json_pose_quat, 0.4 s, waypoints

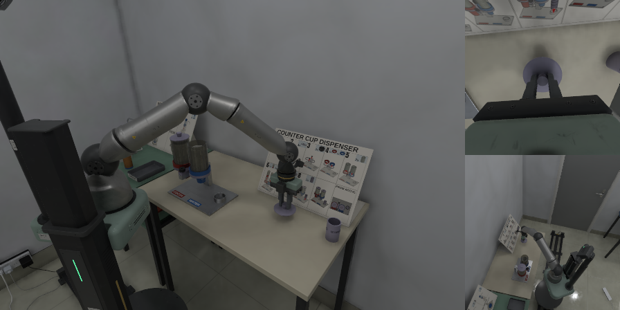R 213 -610 67, 0 0 -100, -50 -86 0, 22. Base. Camera -653 -601 700, 88 19 -44, 19 -98 -5
{"arm": {"position": [0.213, -0.610, 0.067], "rotation": [0.001, 0.965, -0.261, 0.001], "gripper": 0.022}, "base": [0.000, 0.000, 0.000]}

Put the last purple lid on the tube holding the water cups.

{"arm": {"position": [0.234, -0.530, 0.202], "rotation": [0.000, 0.965, -0.261, -0.001], "gripper": 0.000}}
